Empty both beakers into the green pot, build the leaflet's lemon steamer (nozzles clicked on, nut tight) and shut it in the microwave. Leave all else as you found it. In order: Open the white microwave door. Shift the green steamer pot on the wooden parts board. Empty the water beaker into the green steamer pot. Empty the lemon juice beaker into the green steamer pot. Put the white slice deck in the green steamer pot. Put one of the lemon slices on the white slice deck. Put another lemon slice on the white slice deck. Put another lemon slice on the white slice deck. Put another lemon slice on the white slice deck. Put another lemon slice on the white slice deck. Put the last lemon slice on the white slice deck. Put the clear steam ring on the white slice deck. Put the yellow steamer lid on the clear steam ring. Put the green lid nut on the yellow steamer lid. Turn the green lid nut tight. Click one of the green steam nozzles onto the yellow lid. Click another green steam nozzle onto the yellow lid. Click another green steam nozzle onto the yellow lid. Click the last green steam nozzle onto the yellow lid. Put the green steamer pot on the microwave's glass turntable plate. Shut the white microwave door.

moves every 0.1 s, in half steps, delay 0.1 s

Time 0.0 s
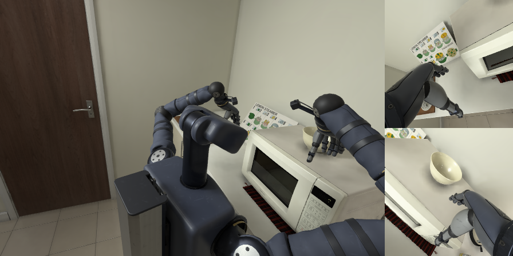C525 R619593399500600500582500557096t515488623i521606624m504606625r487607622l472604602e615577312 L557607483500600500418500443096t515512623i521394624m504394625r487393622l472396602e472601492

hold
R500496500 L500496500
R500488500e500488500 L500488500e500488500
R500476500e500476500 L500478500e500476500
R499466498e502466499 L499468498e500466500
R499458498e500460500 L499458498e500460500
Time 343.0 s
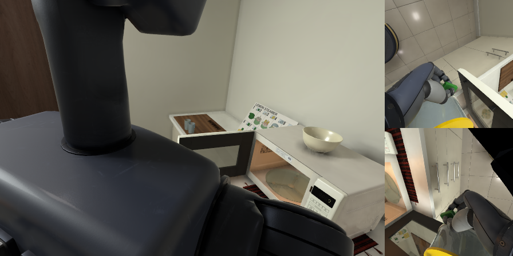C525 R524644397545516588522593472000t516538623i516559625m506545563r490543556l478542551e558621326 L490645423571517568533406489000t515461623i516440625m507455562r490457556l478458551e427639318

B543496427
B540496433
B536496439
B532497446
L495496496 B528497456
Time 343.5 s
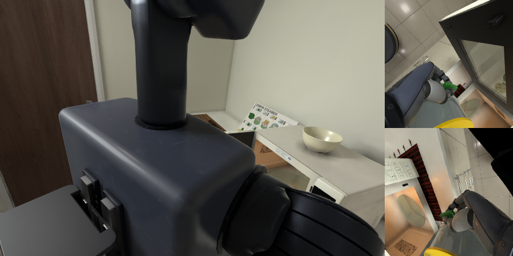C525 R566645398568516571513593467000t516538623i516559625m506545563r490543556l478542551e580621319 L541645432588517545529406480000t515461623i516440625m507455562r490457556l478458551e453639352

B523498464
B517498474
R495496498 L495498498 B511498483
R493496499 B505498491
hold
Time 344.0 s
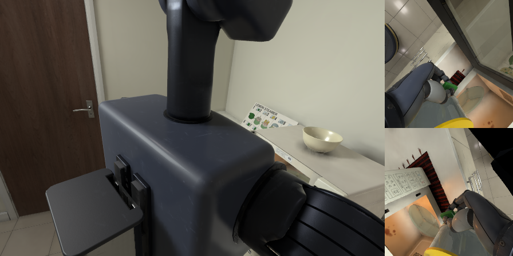C525 R579645397574516565510593466000t516538623i516559625m506545563r490543556l478542551e586621317 L557645433591517537527406477000t515461623i516440625m507455562r490457556l478458551e462639360

hold
hold
L500498500
hold
hold
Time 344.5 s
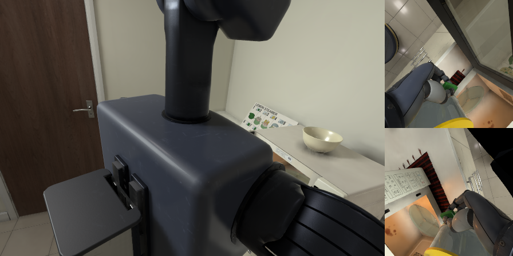C525 R578644397575516565510593466000t516538623i516559625m506545563r490543556l478542551e586621317 L557645433591517537527406477000t515461623i516440625m507455562r490457556l478458551e462639361

L499498498
hold
hold
R500498500500500500500 L500498500500500500500 B500500500
hold
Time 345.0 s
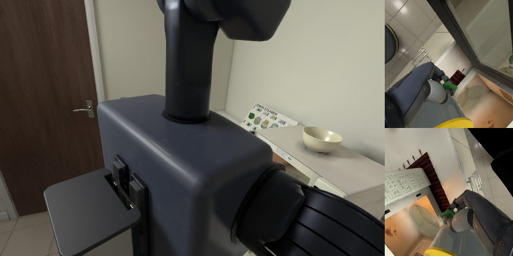C525 R579644396575516565510593466000t516538623i516559625m506545563r490543556l478542551e586621317 L557645433591517537527406477000t515461623i516440625m507455562r490457556l478458551e463639361

L499498498
hold
hold
hold
hold
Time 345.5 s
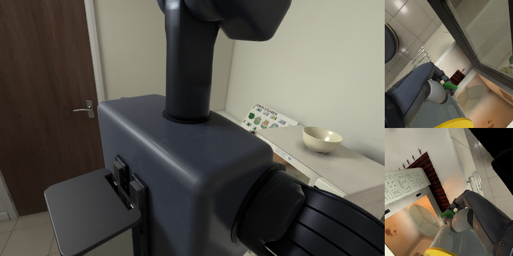C525 R579644397575516565510594466000t516538623i516559625m506545563r490543556l478542551e586621317 L557644433591517537527406478000t515461623i516440625m507455562r490457556l478458551e463639361

hold
hold
hold
hold
hold
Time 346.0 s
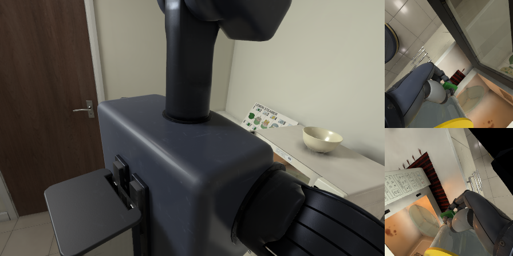C525 R579644397575516565510594466000t516538623i516559625m506545563r490543556l478542551e586621317 L557644433591517537527406478000t515461623i516440625m507455562r490457556l478458551e463639361

hold
hold
hold
hold
hold
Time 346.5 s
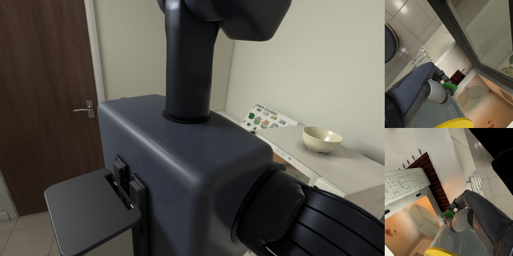C525 R579644397575516565510594466000t516538623i516559625m506545563r490543556l478542551e586621317 L557644433591517537527406478000t515461623i516440625m507455562r490457556l478458551e463639361

hold
hold
hold
hold
hold
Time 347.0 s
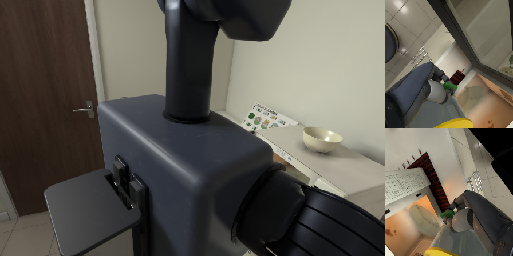C525 R579644397575516565510594466000t516538623i516559625m506545563r490543556l478542551e586621317 L557644433591517537527406478000t515461623i516440625m507455562r490457556l478458551e463639361

hold
hold
hold
hold
hold
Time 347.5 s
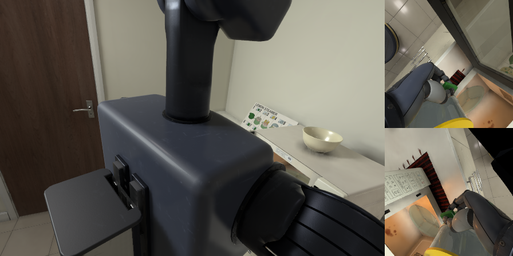C525 R579644397575516565510594466000t516538623i516559625m506545563r490543556l478542551e586621317 L557644433591517537527406478000t515461623i516440625m507455562r490457556l478458551e463639361

hold
L502500499
R505502504500504500500 L510502506501504502500
R512508510498508501500 L520506516501508502500
R520514521497512504500 L537512530500512504500
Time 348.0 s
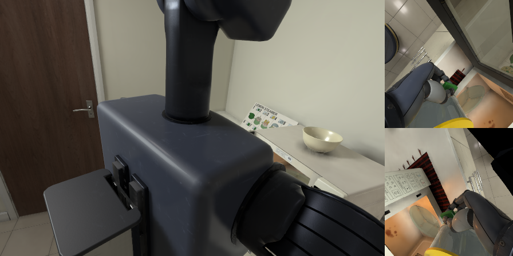C525 R580645397576516563509594466000t516538623i516559625m506545563r490543556l478542551e586621317 L559645433592518535526406477000t515461623i516440625m507455562r490457556l478458551e463639362

R529520530498516505500 L551518541500516504500e535504570
R537520535498516505500 L560518545500518504500e539500577
R540518533497516504500 L561516542501516506500e544494570
R545510528499510503500 L562508535500512504500e550492555
R551504523501506502500 L560502527e553492540
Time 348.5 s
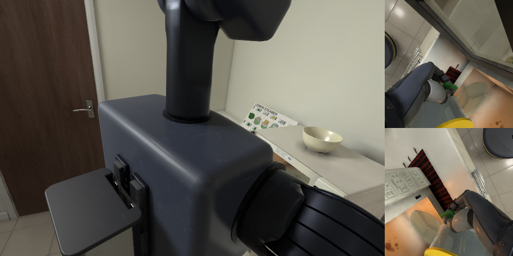C525 R591651406583520551500593464000t516538623i516559625m506545563r490543556l478542551e583619323 L575650445595522521527407474000t515461623i516440625m507455562r490457556l478458551e475639381

R556500520500502500500 L559498521501502502500e552490529
R558498519 L558498519
R557498522 L557498522
R555498523 L555498523
R554498521 L554496521
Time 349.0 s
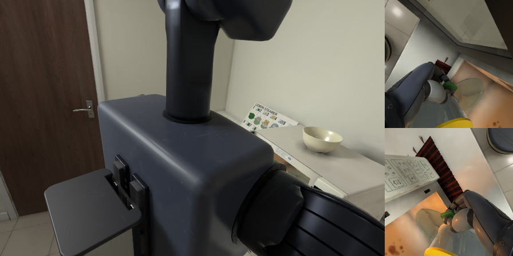C525 R606651412584520550499593464000t516538623i516559625m506545563r490543556l478542551e588615325 L592650451595522520527407474000t515461623i516440625m507455562r490457556l478458551e490635388

R553496519 L551496518
R548498518 L547496516
R545498517 L545498517e537480523
R542498516 L545498517e535478527
R543496518 L544498515e530476531
